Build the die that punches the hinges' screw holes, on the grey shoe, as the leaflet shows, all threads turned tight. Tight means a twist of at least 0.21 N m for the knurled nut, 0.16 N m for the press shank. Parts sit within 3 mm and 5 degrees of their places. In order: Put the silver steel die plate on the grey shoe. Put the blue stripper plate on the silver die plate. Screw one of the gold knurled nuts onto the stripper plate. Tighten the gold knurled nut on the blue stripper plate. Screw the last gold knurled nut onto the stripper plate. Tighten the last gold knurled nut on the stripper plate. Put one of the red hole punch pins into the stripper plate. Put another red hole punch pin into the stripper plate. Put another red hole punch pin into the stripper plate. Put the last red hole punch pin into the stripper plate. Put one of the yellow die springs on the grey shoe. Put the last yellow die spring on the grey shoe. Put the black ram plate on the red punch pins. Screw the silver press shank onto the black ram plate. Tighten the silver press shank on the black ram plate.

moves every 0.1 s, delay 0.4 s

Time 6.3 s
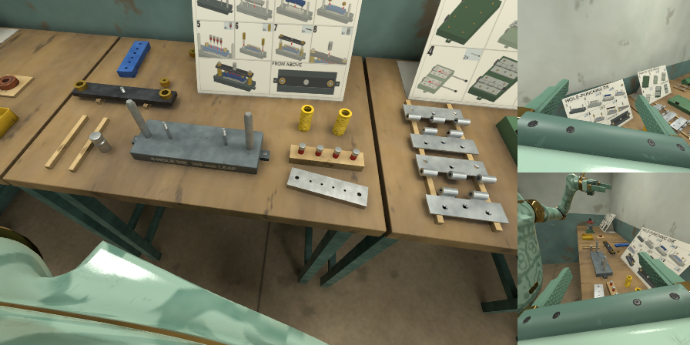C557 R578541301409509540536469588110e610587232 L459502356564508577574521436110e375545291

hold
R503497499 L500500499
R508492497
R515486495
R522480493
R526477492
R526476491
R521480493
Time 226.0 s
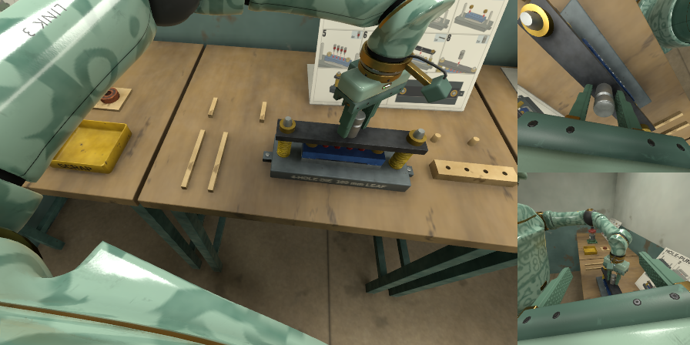C557 R594526295409509540536469588110e620574231 L547591334501600499424500435038e475526326

L499499500500447500500
L500499500501447499500e498509502
L500499499500447500500
L500500500500447500500
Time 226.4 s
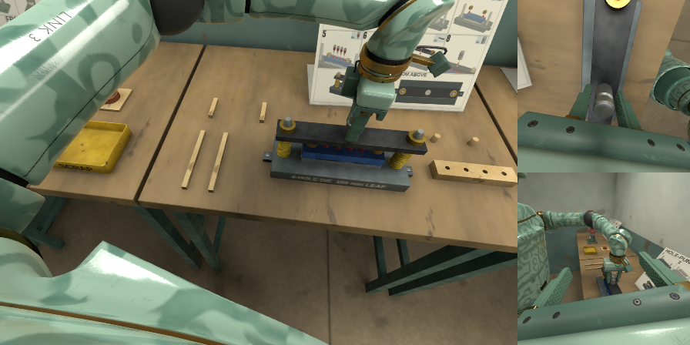C557 R594526296409509540536469588110e620574231 L547591334501600499486499401038e475527326

L500500500500446500500
L499500499500446500500
L499499499501447500500
L500499499500447500500
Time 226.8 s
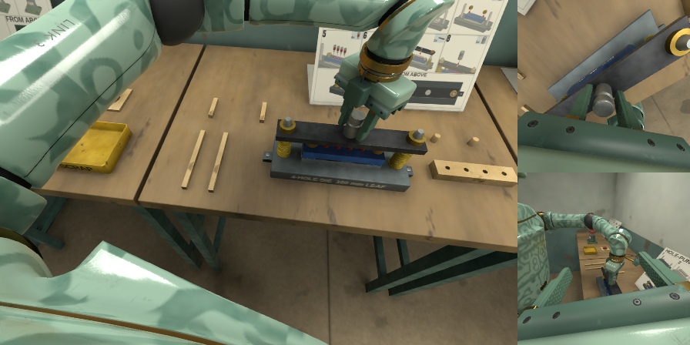C557 R594526295409509540536469588110e620574231 L547591334501600499571499429038e474531327

L500500500500447500500
L500500500500447500500
L500499499500447500500
L500499499500447500500e500512500
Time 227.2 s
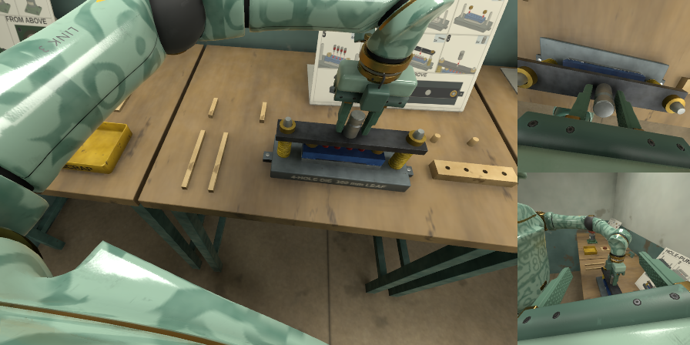C557 R594526295409509540536469588110e620574231 L547591334501600500600499504038e474534327

L500499499500447500500
L500500500500446500500
L500499500500446500500
L500499499500451500500
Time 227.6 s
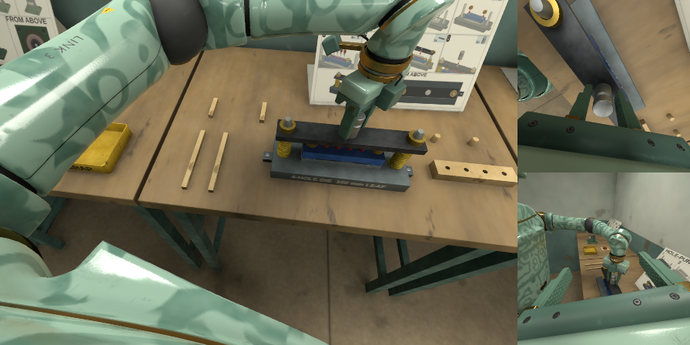C557 R594526295409509540536469588110e620574231 L547591334501600499573500569038e474536327

L500500499500470500500
L499500500500490500500
hold
L500499500500500500482
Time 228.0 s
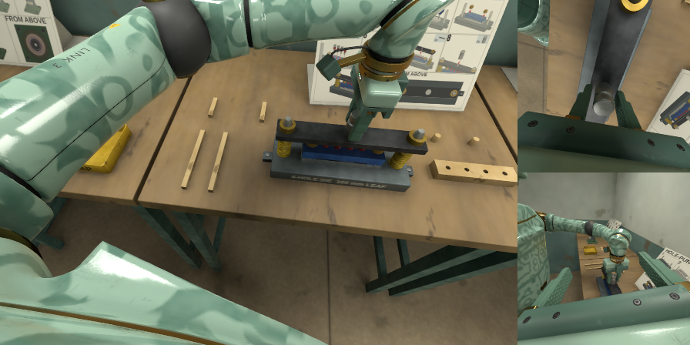C557 R594526295409509540536469588110e620574232 L547590334501600499489501599038e475542327

hold
hold
hold
L499500499501504500500
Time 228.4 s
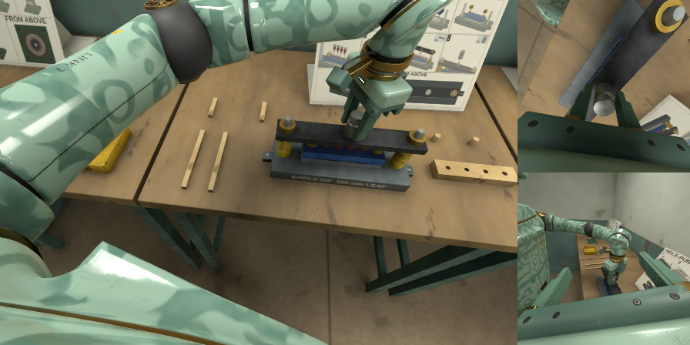C557 R594526295409509540536469588110e620574232 L547591334501600499472501596038e475542327

L499500499501523500500
L499500500500543500500
L499500500500552500500
L499500500500554500500
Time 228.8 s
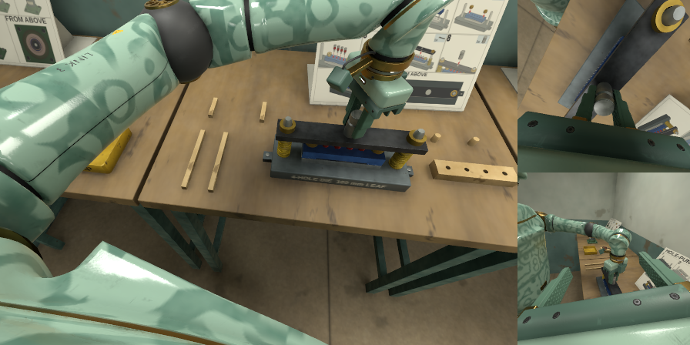C557 R594526295409509540536469588110e620574232 L547591334501600499472501596026e475542327

L499500500501554500500
L499500500501553500500
L499500501500553500500
L499500501500553500500e500495500
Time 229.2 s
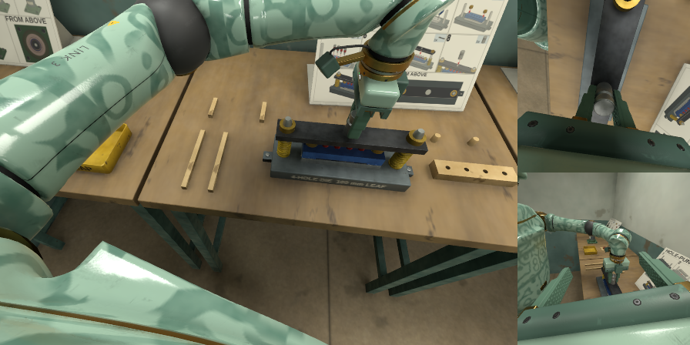C557 R594526295409509540536469588110e620574232 L547591334501600499536500593026e474538327

L499500501501553500500
L500500501501554500500
L500500501501554500500
L500500501501553500500
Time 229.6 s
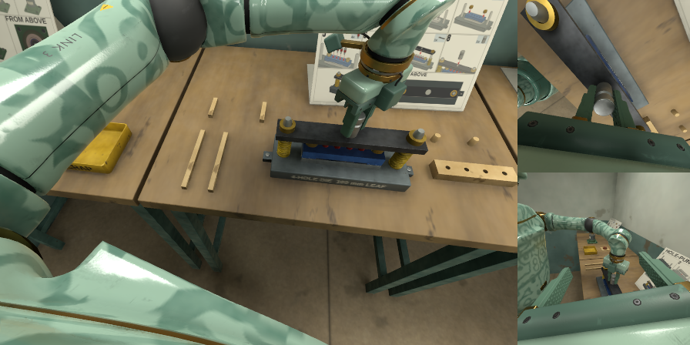C557 R594526295409509540536469588110e620574232 L547591334501600499593500537026e474534327

L500500501500553500500
L500500501500554500500
L500500501501554500500
L501500500501553500500
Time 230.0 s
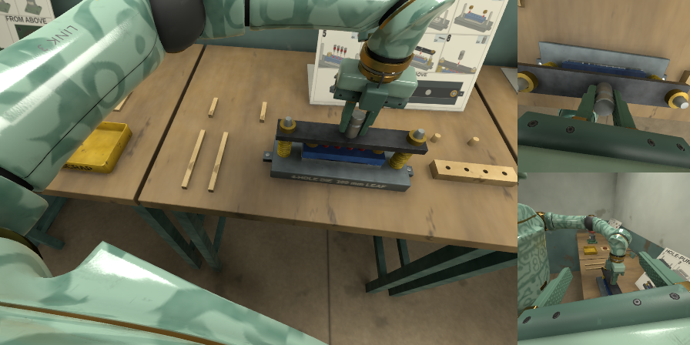C557 R594526295409509540536469588110e620574232 L547591334501600499590499457026e474531327

L501500500500553500500
L501500500500554500500
L501500500500554500500
L501500500500553500500e500498499
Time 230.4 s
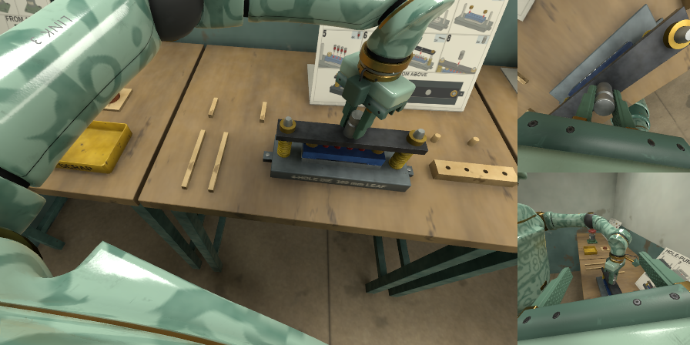C557 R594526295409509540536469588110e620574232 L547591334501600499530499405026e474528327

L500500499500553500500
L500500499500553500500
L500500499500554500500
L500500499500554500500
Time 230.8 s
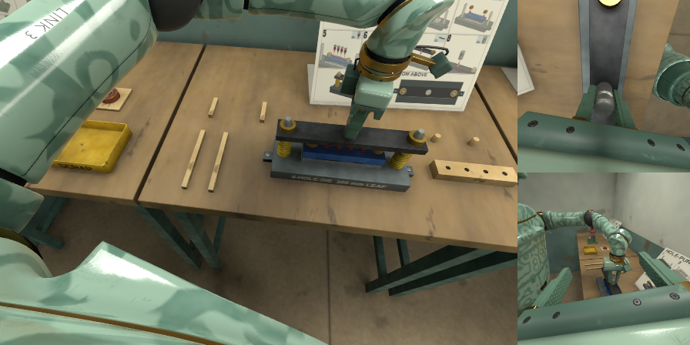C557 R594526295409509540536469588110e620574232 L547591334501600499450500413026e475525326

L500500498500553500500
L500500498500553500500
L499500498500554500500
L499500499500550500500
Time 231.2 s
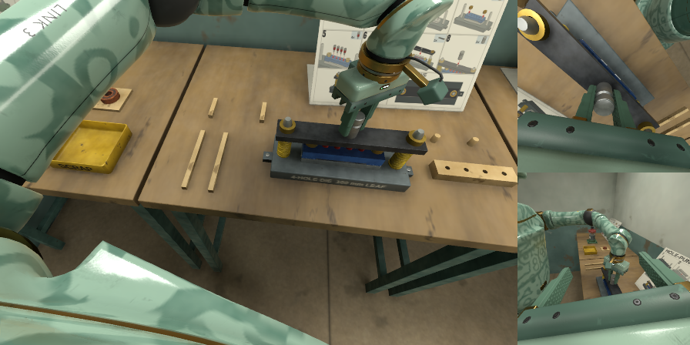C557 R594526295409509540536469588110e620574231 L547591335501600500403501477026e475524326

L499500499500531500500
hold
hold
hold
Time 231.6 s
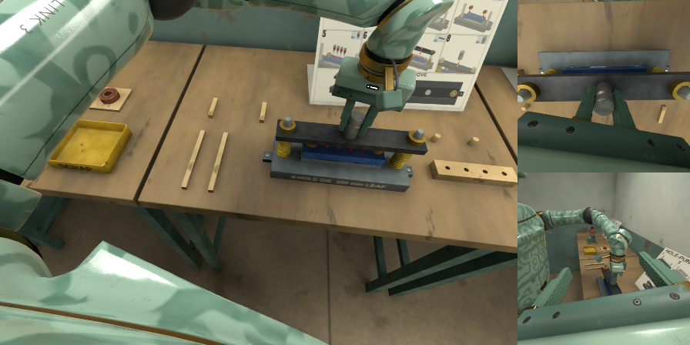C557 R594526295409509540536469588110e620574231 L547591334501600500417501555026e475522325

L498500499500500500512
L498501499500496500500
L499501499500476500500
L500500500500456500500
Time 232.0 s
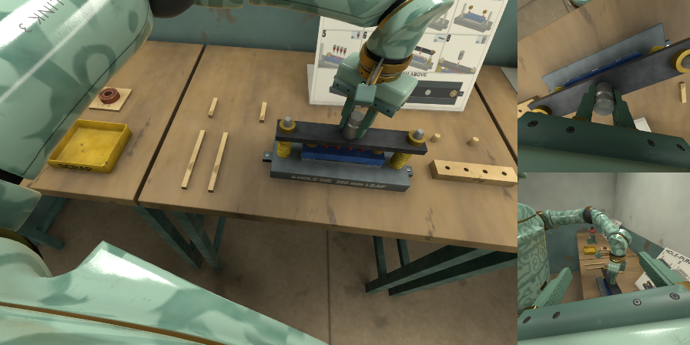C557 R594526295409509540536469588110e620574231 L547591334501600500428501569026e475522325

L500499500500448500500e499507502
L500499500500447500500
L500500499500447500500
L500499499500447500500
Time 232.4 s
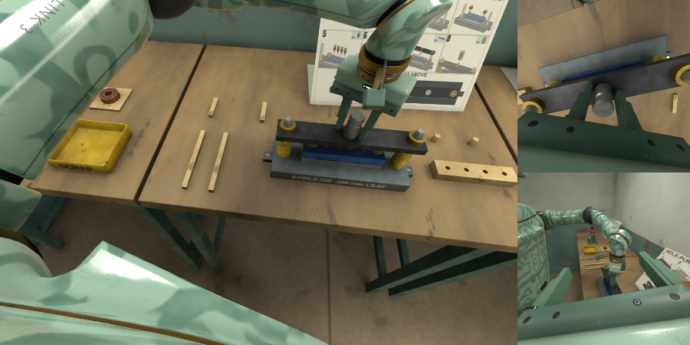C557 R594526295409509540536469588110e620574231 L547591334501600499413501549038e476522325

L499499499500447500500
L499500500501446500500
L500500500501446500500
L500499500500447500500
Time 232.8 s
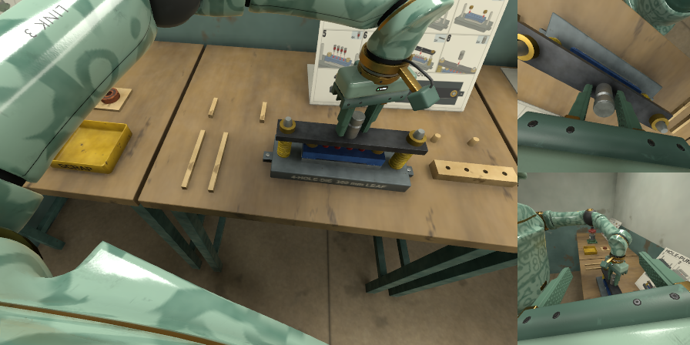C557 R594526295409509540536469588110e620574232 L547591334501600499408500461038e475525326

L500499499500447499500
L500500500500447499500
L499500500500447500500
L499499500500446500500
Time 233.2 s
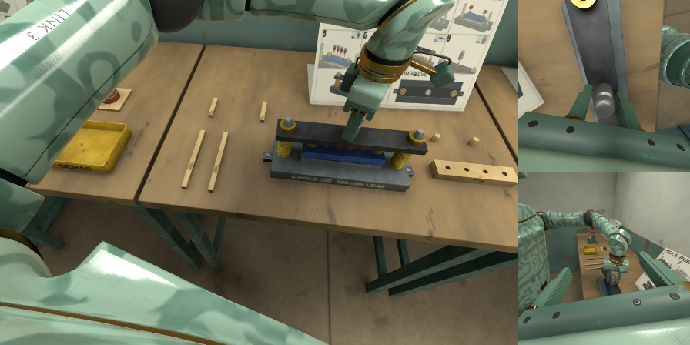C557 R594526295409509540536469588110e620574232 L547591334501600500457500410038e475526326

L500499499500446500500e499508501
L500500499500447500500
L500499500500447500500
L500499500500447500500
